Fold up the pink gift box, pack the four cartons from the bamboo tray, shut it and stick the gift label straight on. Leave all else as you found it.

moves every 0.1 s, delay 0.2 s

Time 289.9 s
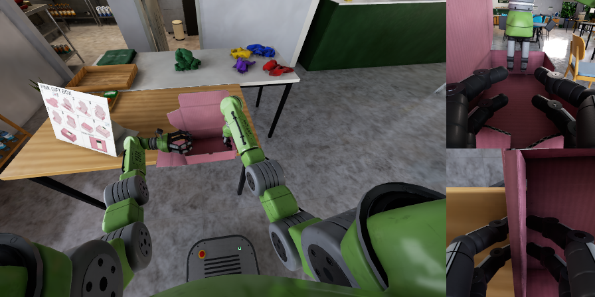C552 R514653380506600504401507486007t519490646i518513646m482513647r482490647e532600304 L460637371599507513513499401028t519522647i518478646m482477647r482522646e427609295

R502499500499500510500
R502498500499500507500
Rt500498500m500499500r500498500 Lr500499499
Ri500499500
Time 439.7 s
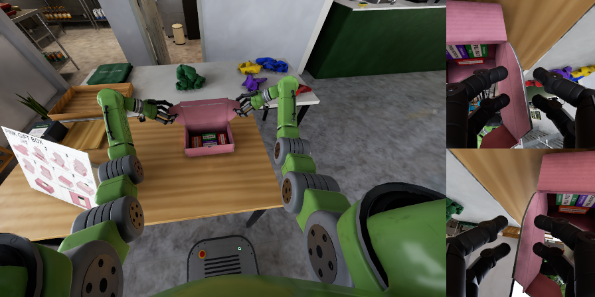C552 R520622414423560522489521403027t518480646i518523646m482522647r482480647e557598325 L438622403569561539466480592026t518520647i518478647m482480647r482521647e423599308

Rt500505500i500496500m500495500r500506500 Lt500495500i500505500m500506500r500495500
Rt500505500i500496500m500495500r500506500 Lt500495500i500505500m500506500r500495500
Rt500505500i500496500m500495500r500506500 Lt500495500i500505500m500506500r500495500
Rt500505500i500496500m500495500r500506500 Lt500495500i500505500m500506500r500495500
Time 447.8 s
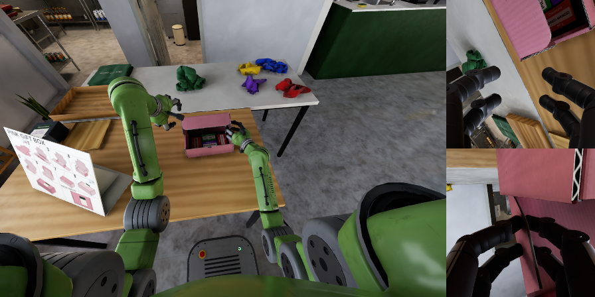C552 R510633394456514589410497456000t519497645i518509646m482509647r482497645e546640264 L451594372504576564465561429045t519531647i518470646m482469647r482531647e448606280

L529499511491485494500
L528499511490485494500
L528499511490486495500
L528500511491486495500
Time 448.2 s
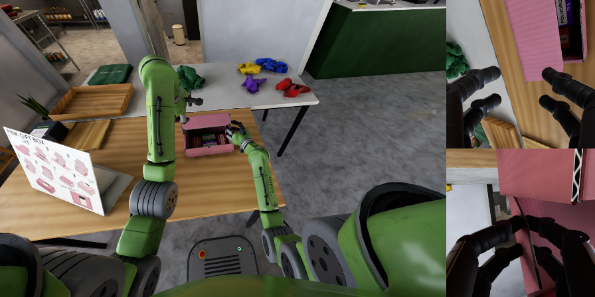C552 R510633394456514589410497456000t519497645i518509646m482509647r482497645e546641264 L463594376498585552487552415045t519531647i518470646m482469647r482531647e455595287

Ri500464473r500529483 L528506511490487495500
L527512512489489495500
L521519511490494496500
L515523509492498497500
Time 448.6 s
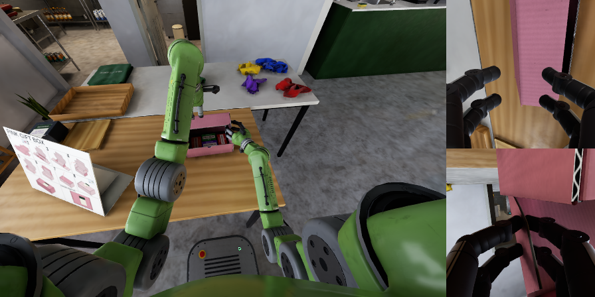C552 R510633394456514589410497456000t519496645i518509646m482509647r482497645e546641263 L475595381494593537509538408045t519531647i518470646m482469647r482531647e462582295

L510524506493500498500
L506522504492500498500
L502519503492500498500e500497513
L499515502493500498500e499498512
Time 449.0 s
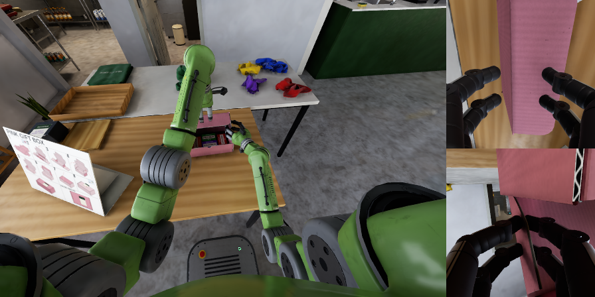C552 R510633394456514589410497456000t519496645i518509646m482509647r482497645e546641263 L481605384496597524513525404045t519531647i518470646m482469647r482531647e465577301

Rt500520489r500528483 L499509500495500499500
hold
hold
hold
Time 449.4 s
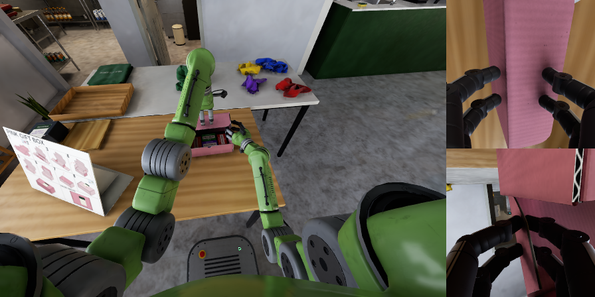C552 R510633394456514589410497456000t519496645i518509646m482509647r482497645e546641263 L482611385498599515514515402045t519531647i518470646m482469647r482531646e465576305

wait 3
L499500499
hold
hold
Rt500511495i500479488m500477487r500515493
Rt500501500i500499500m500499500r500501500
Rt500499500i500501500m500501500r500499500
Rt500498500i500501500m500501500r500499500
Rt500498499i500501499m500501499r500498499 Lr500501501
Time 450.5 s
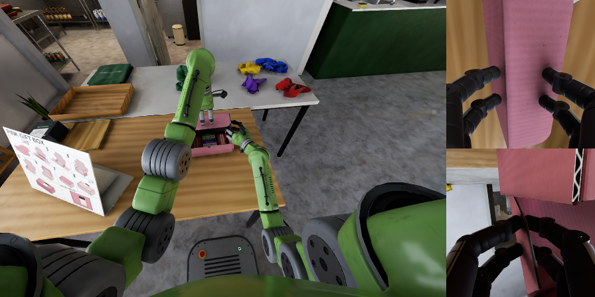C552 R510633394456514589410497456000t518495646i518510647m482511648r482496646e546641263 L482611385498599515514515402045t519531647i518470646m482469647r482531646e465576305

Rt500497500i500502499m500501499r500498500 L499499499
R499499499t500490500i500508500m500508499r500488500
Rt500485501i500510501m500509500r500483501
Rt500488501i500507501m500507500r500487501
Rt500495500i500503500m500503500r500494500
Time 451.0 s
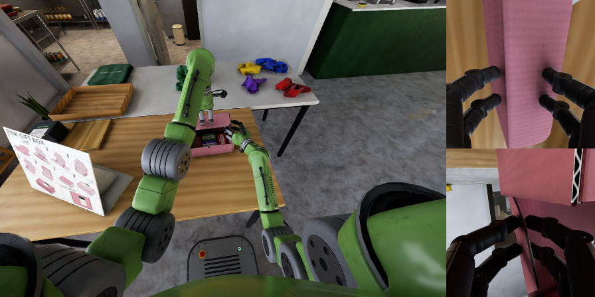C552 R510633394455514588411497455007t518490646i518513646m482513647r482492646e546641263 L482611385498599515514515402045t519531647i518470646m482469647r482531647e465576305

Rr500499500
Rt500501500
Lr500500499
hold
R501499492500499500500
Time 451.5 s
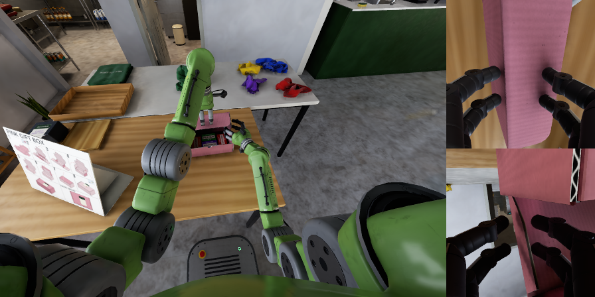C552 R510633394455513588411497455024t518480646i518520646m482520647r482480646e546641263 L482611385498599515514515402045t519531647i518470646m482469647r482531647e465576305

R505499480498498500500 Lr500501500
R510500471497497500500
R516500470497496500500
R522500481496493501500
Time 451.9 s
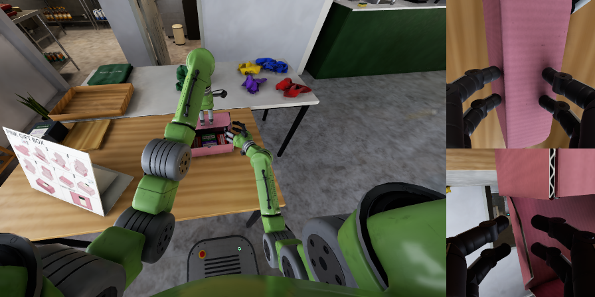C552 R512633388454515587411496454024t518480647i518520646m482520647r482480646e546641260 L482611385498599515514515402045t519531647i518470646m482469647r482531646e465576305

R526501499494489502500 Lr500501501
R522501514492487503500
R511501521488488503500
R501501523485490502500
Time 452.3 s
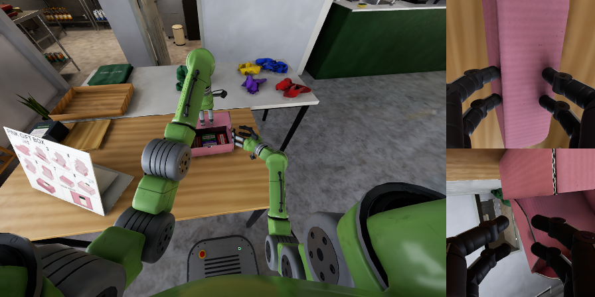C552 R521634384443520580418490444024t518480647i518520646m482520647r482480646e547641257 L482610385498599515514515402046t519531647i518469647m482469647r482531646e465576306

R497501524484491502500
R496501524485491502500
R496501523485491501500
R496502524484491501500 L499501497501500500500
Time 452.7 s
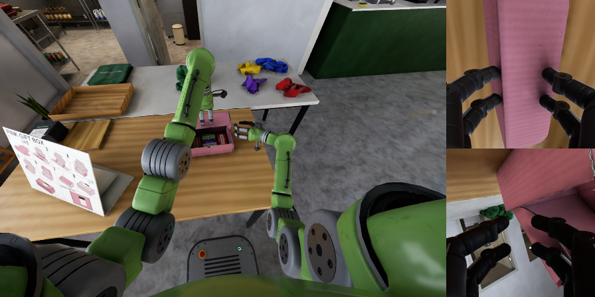C552 R521636393431533564428474436024t518480647i518520646m482520647r482480646e551637277 L482611385498599515514515402046t519531647i518469647m482469647r482532647e465576305

R495502524484491501500 L500502494503500500500
R492503520486492501500 L500504492505500501500
R487506512490495501500 L500504492505499501500
R487509505494497500500 L500504491504499501500i500502500m500502499
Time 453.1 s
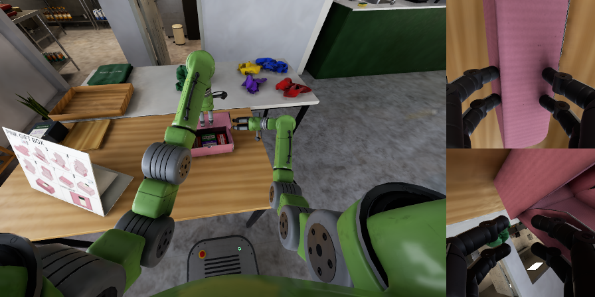C552 R519637403422543545438457434024t518480647i518520646m482520647r482480646e555627297 L482611384497598518514518403047t519531647i518468647m482468647r482531647e465577303

R491511501 L499504491504499500500r500499500
R496509499 L499503493504499500500
Li500503500
Lm500503500
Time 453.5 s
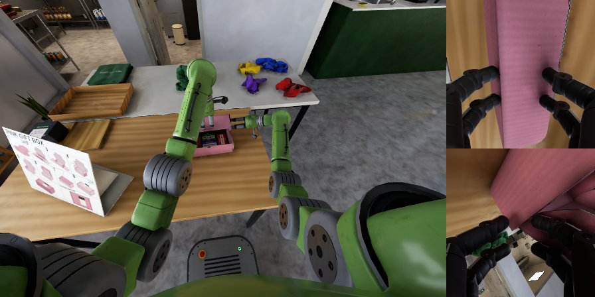C552 R515642406420546538441451435024t518480647i518520646m482520647r482480646e554622305 L482613381496597525515525404047t519531647i518468647m482468647r482532647e465584298

R499502499
Li500503499r500499499
R499499499 L499504497503500501500i500503499
R499495498500499500500 L500511495509500502500i500504499
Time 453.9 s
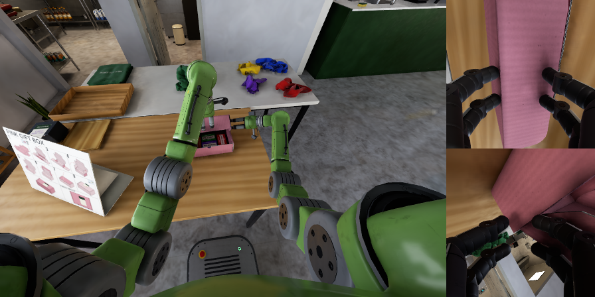C552 R515642406420546539441452435025t518480647i518521646m482520647r482480646e554622306 L482613381496597526515526405047t519531647i518468647m482468647r482531647e465585297

R498494498 L500517493513500502500
R497497499 L499520492515499503500m500502500
R496502499 L499520491516499503500i500502500
R498505499 L500520491517500503500
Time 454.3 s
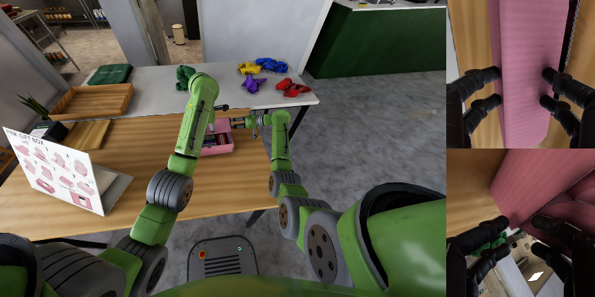C552 R515641406419546538442451435024t518480647i518520646m482520647r482480646e554622306 L482618380494592539515539409045t519531647i518470646m482469647r482532646e465593292

R499505499 L500520490517500503500
L500520489516500503500i500501501r500499501
L501519490515500503500i500500501r500499501
L500518491515500503500
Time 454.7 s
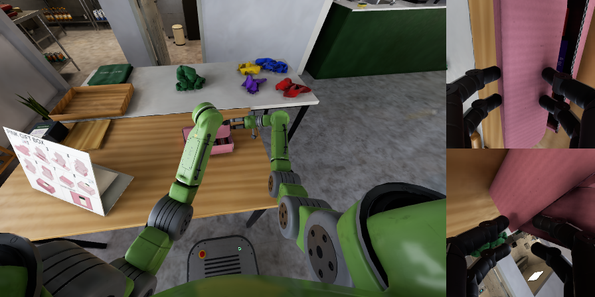C552 R514642406419545538442451435025t518480647i518521646m482520647r482480646e554622307 L482625377490580560514560421044t519531647i518470646m482470647r482531646e463610278

Ri500498500 L500514493512500503500
Lm500501499
Lm500501499
Li500501499
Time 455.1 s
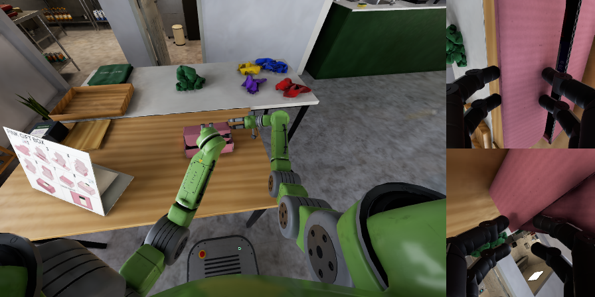C552 R514642407419545538442451435025t518480647i518521646m482520647r482480646e554622307 L483631374487567573511574434045t519531647i518469647m482469647r482531647e460620266

Ri500497500
L499505498502500500500m500501500
L500511494506500501500
Ri500496500 L500512491503501500500
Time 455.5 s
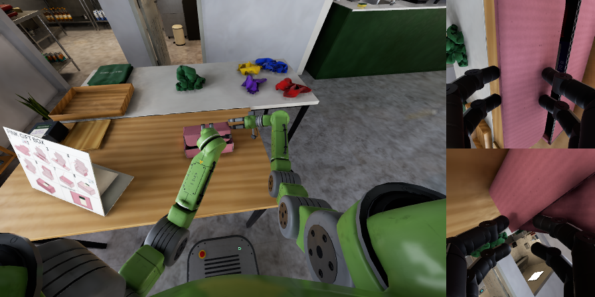C552 R514642406419545538442451435025t518480647i518521647m482520647r482480646e554622307 L483631374487567573511574434046t519531647i518469647m482469646r482531647e460620265

L500509492495501499500
R501497499 L500506494488500498500
R506487500i500496500 L501505495484500497500r500501500
R510477500498500498500 L500505495483500496500m500503500r500501500
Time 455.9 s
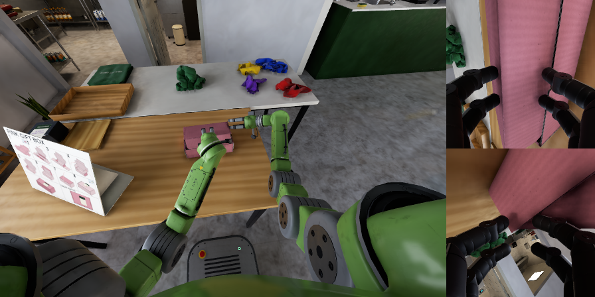C552 R514642406419545538442451435025t518480647i518521647m482520647r482480646e554622307 L483635371488568572511573433047t519531647i518468647m482468647r482530647e458622262

R513472499493501497500i500501500 L500506494483500497500
R514474498489501495500i500502500 L500509493484500497500i500503500
R513478497487501494500 L500512494486500497500m500503500
R511482497487501495500 L500514496489500498500m500504500e502497513
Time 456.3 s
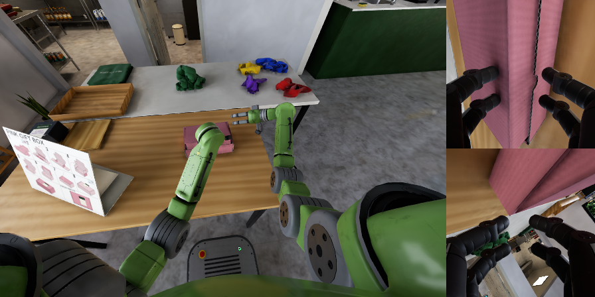C552 R519633406421550535440448439022t518480647i518518647m482520647r482480646e556619309 L484638368491584553513554417047t519531647i518468647m482468647r482531647e460616269

R510484497488501495500i500501500 L500512497494500499500
R507488498491501496500 L500509498i500503500
R503494498 L499504498499500500500m500503499
Li500503499
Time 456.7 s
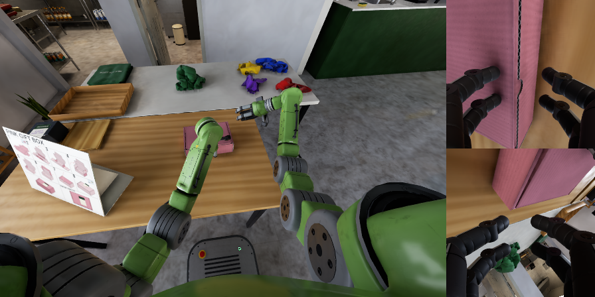C552 R524626405426562526435443450024t518480647i518520647m482520647r482480646e558611315 L484644367493590542515543411046t519531647i518469647m482469647r482531647e461614273

hold
R499499499
hold
hold
R498499499 Li500501500m500501500
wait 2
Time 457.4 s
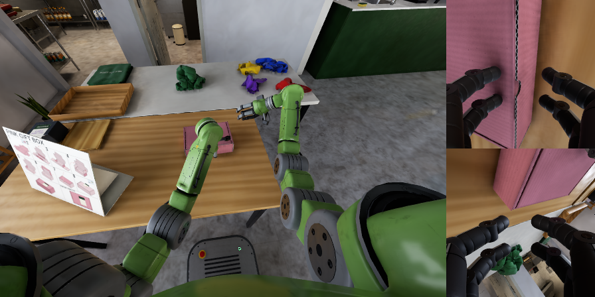C552 R525625405426563525434442451024t518480647i518520647m482520647r482480646e558609316 L484644367493591542515542410045t519531647i518470646m482470646r482531647e461614273

hold
L499484499t500499500i500502500m500502500r500497499
L497468501t500493499i500509499m500509499r500490498
L491459512t500487497i500517496m500517496r500482495
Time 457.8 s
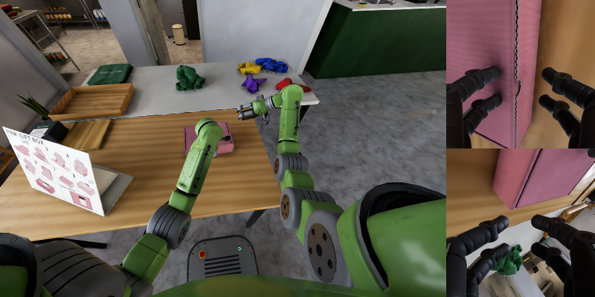C552 R525625405426563525434442451024t518480647i518520647m482520647r482480646e558609316 L484644366493591541514542410045t519531647i518470646m482470646r482531647e461614273

L482461522t500485496i500520494m500521494r500479494
R499499499 L475463530t500503501i500495501m500495501r500505501
L472468533r500512504
L473471531m500485504
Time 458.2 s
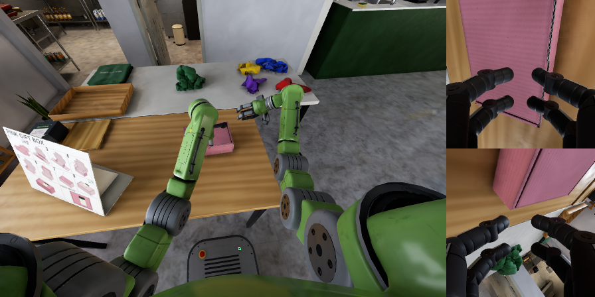C552 R525625405426563525434442451024t518480647i518520647m482520647r482480646e558609316 L479628373493591541514542410015t519518644i518487642m482487642r482513642e462607280

L476474527t500504501
L481479521
L487485515
L493492507
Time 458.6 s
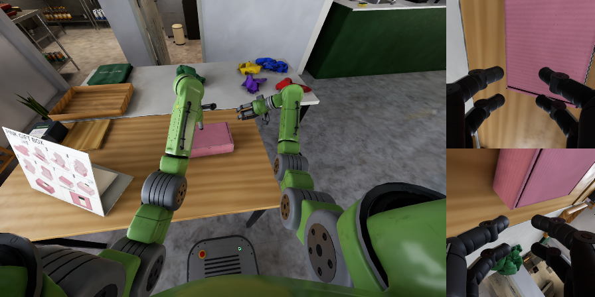C552 R525625405426563525434442451024t518480647i518520647m482520647r482480646e558609316 L469616386493591541514541410038t519528647i518473646m482473646r482527647e460597292

hold
hold
hold
hold
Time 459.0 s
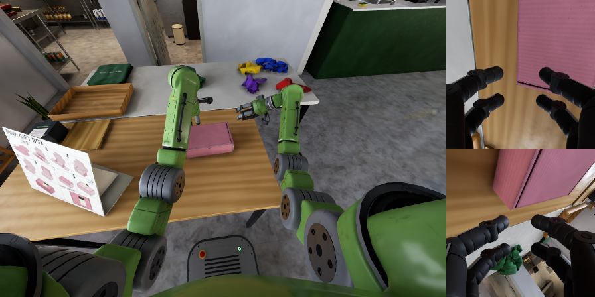C552 R525625405426563525434442451024t518480647i518520647m482520647r482480646e558609316 L466614390493591541514542410039t519528647i518473646m482472647r482527647e458593296

hold
B500505500
B500512500
B500521500
L495499498 B501530501
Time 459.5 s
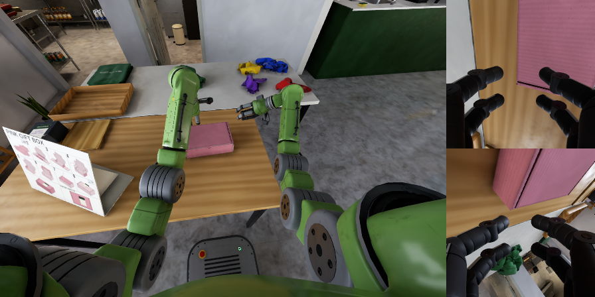C552 R524625405426563525434442451024t518480647i518520647m482520647r482480646e557609316 L466614390493591541514542410039t519528647i518473646m482472647r482527647e458593296

B501538501
B501545500
B500552500
B500557501
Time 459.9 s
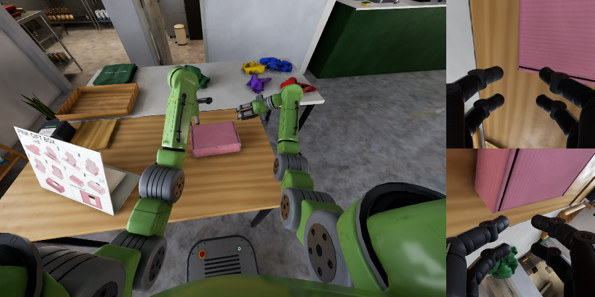C552 R524625405426563525434442451024t518480647i518520647m482520647r482480646e556609316 L465613390493591542514542410039t519528647i518473646m482472647r482527647e457593296

B500562501
B501566501
B501569501
B501570501
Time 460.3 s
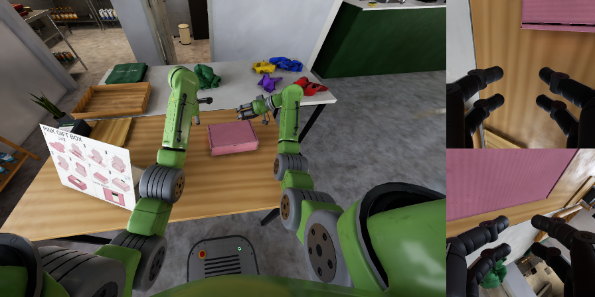C552 R524625405426563525434442451024t518480647i518520647m482520647r482480646e557609316 L466613390493591541514542410039t519528647i518473646m482472647r482527647e458593296

B501571500
B501571501
B501570501
B501566501
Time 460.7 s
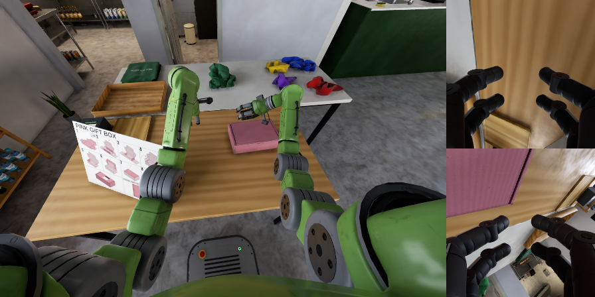C552 R525625405426563525434442451024t518480647i518520647m482520647r482480646e558609316 L466614390493591541515542410039t519528647i518473646m482472647r482527647e459593296

B501563500
B501558501
B500553501
B500546501
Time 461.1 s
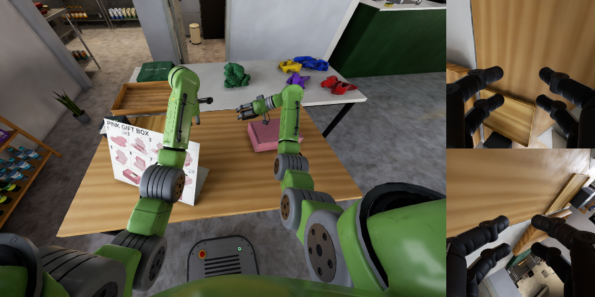C552 R525625405427563525434443451024t518480647i518520647m482520647r482480646e559609316 L466613390493591542515542410039t519528647i518473646m482472647r482527647e459593296

B500539500
B501531500
B501523500
B500514500
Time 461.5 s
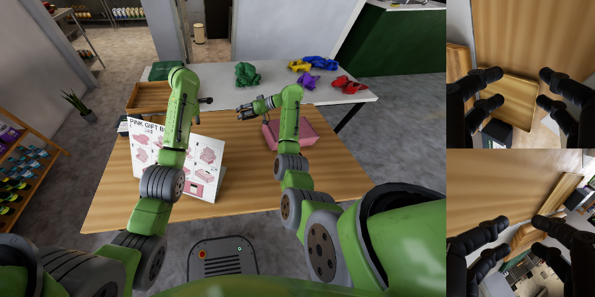C552 R525625405427563525434443451024t518480647i518520647m482520647r482480646e559609316 L467613390493591542515542410039t519528647i518473646m482472647r482527647e460593296

hold
hold
hold
hold
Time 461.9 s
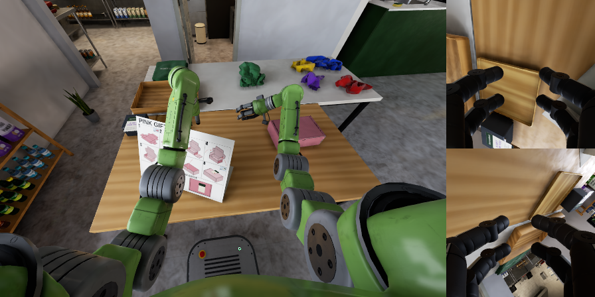C552 R525625405427563525434443452024t518480647i518520647m482520647r482480646e559609316 L467614390493591541515542410039t519528647i518473646m482472647r482527647e460593296

hold
hold
hold
hold
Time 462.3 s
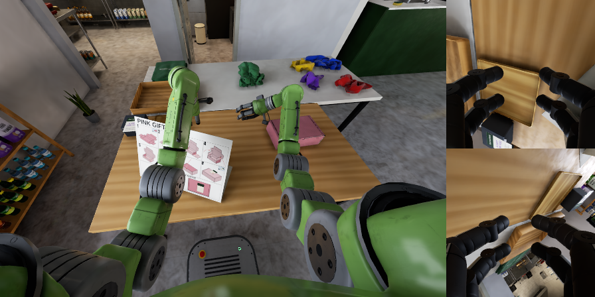C552 R524625405426563525434442451024t518480647i518520647m482520647r482480646e557609316 L466613390493591541514542410039t519528647i518473646m482472647r482527647e458593296

hold
R498498499500499501500 L485499504502500500500
R496497499499499502500 L468498510505500501500
L456498513507501501500
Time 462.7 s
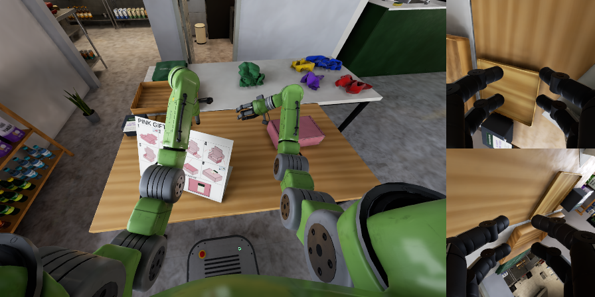C552 R525625405426563525434442451024t518480647i518520647m482520647r482480646e558609316 L466613390493591541514542410039t519528647i518473646m482472647r482527647e459593296

L451498515508501501500
R499499498 L449497516508501501500
L449497516508501501500
L450497515508500501500
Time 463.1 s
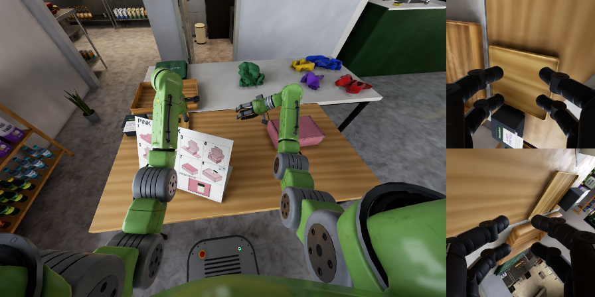C552 R524625405425562524436441451024t518480647i518520647m482520647r482480646e558608316 L450613396492587549513550414039t519528647i518473646m482472647r482528647e451596297

L450498515508500501500
L449497516509501502500
L449498516509501502500
L449498515509500501500
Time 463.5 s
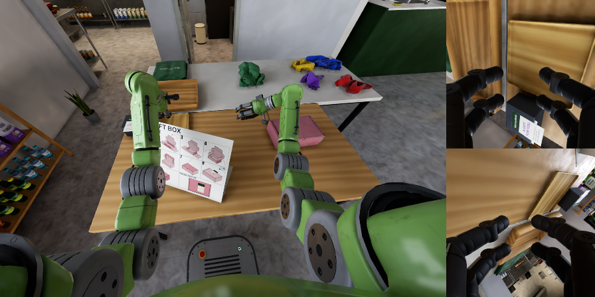C552 R524625405425562524436441451024t518480647i518520647m482520647r482480646e558608316 L428612404492581558512559420039t519528647i518473646m482472647r482528647e442597299

L449500512508500501500
L449505503508501501500
L451510493508501501500
L454515483508500501500
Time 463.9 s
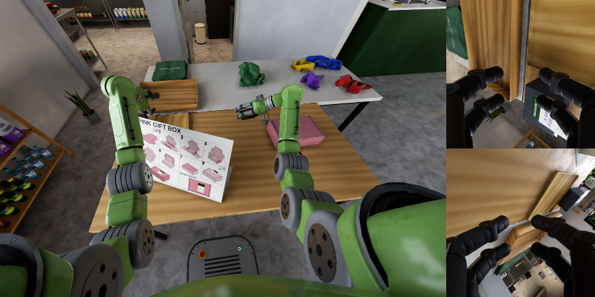C552 R524625404425562524436441451024t518480647i518520647m482520647r482480646e558608316 L406611411491573568510568428039t519528647i518473646m482472647r482528647e432597301

L457519476507500501500
L459521473507500501500
L461523472506500501500
L469530471506501502500
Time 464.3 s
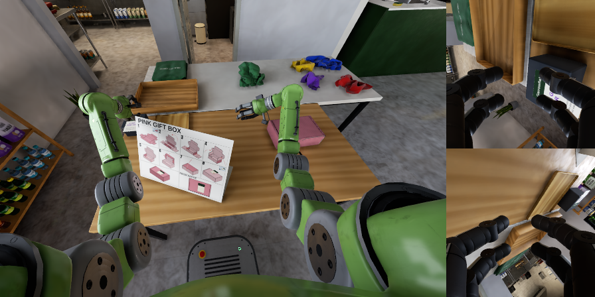C552 R524625404425562524436441451024t518480647i518520647m482520647r482480646e558608316 L386617406491565575509576435039t519528647i518473646m482472647r482528647e423604294

L479536472507501502500
L494538476508500501500
L506536481507500501500
L510530486505500501500
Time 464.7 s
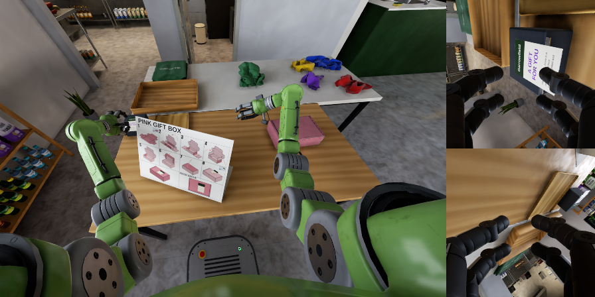C552 R524625405425562524436441451024t518480647i518520647m482520647r482480646e558608316 L372630395491558581506582443039t519528647i518473646m482472647r482528647e421614282

L508521490504500501500
L505511494
hold
hold
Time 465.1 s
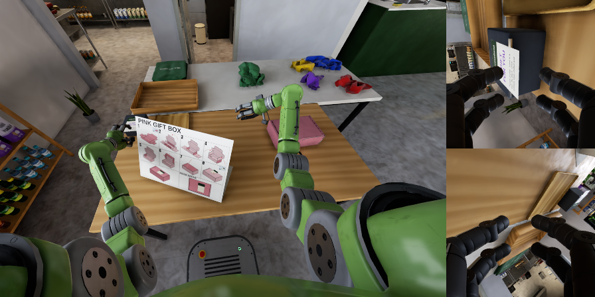C552 R524625405425562524436441451024t518480647i518520647m482520647r482480646e558608317 L375643389490551586505586450039t519528647i518473646m482472647r482528647e426624273

hold
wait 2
R502499499 L501498499
hold
hold
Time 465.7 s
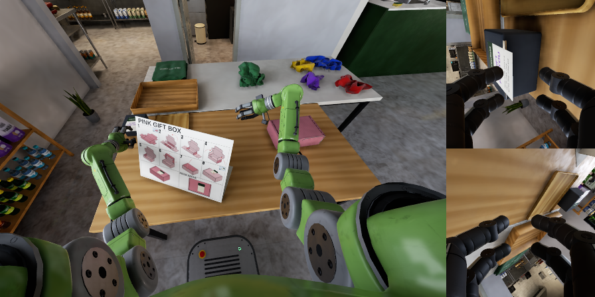C552 R524625405425562524436441451024t518480647i518520647m482520647r482480646e558608317 L375644388490550586505587450039t519528647i518473646m482472647r482528647e427624272

hold
L500500505t500495500i500504501m500505500r500495500
L499500511
L499500513500499500500t500495500i500504500m500505500r500495500
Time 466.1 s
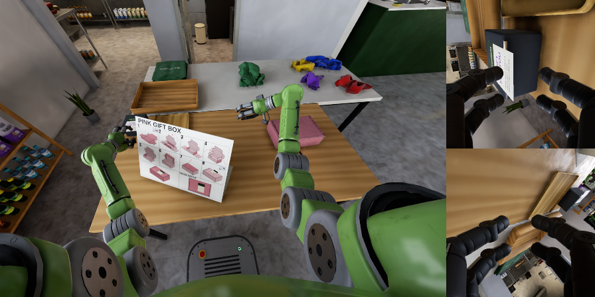C552 R524625405425562524436441451024t518480647i518520647m482520647r482480646e558608317 L375644388490550586505587450039t519528647i518473646m482472647r482528647e427624272

L499501513t500495500i500506500m500505500r500495500
L499501513500499500500t500495500i500506500m500505500r500495500
L499499512t500495500m500505500r500495500
L499499506t500495500i500506500m500505500r500495500
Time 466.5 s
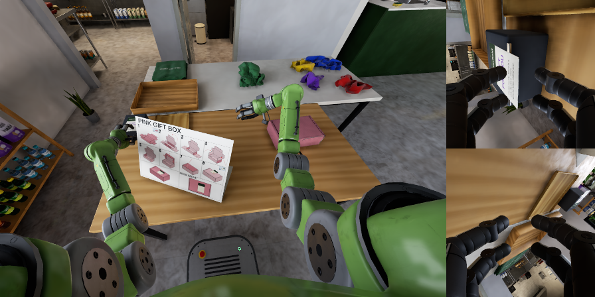C552 R524625405425562524436441451024t518480647i518520647m482520647r482480646e558608317 L375644394490550586506586450029t519522647i518477647m482478647r482522647e425622276

L500499501t500495500i500506500m500505500r500495500
Lt500495500i500506500m500505500r500495500
Lt500495500i500506500m500505500r500494500
Lt500495500i500506500m500505500r500494500
